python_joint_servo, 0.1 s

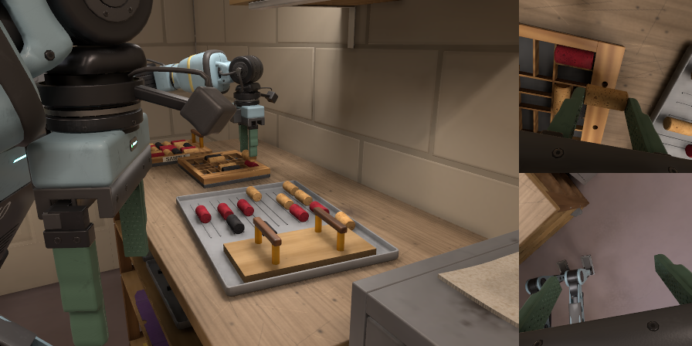R joints 144 73 -80 119 -70 112 -130, 403 -364 192, 0 0 -100, 0 -100 0, 110. L joints 138 72 -96 96 -85 96 -132, 505 458 84, 0 -1 -100, 40 -92 1, 48. Torso joints 277. Base. Camera 509 -666 369, 2 95 -30, 100 -3 -2
right.servo_j([2.515, 1.281, -1.393, 2.081, -1.227, 1.948, -2.265])
right.gripper.move(0.110)
left.servo_j([2.405, 1.256, -1.670, 1.684, -1.485, 1.670, -2.299])
left.gripper.move(0.048)
torso.move(0.277)
base.move(0.000, 0.000, 0.000)

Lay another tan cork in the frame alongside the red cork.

right.servo_j([2.515, 1.280, -1.393, 2.080, -1.228, 1.948, -2.266])
left.servo_j([2.401, 1.315, -1.669, 1.664, -1.506, 1.681, -2.362])
left.gripper.move(0.044)
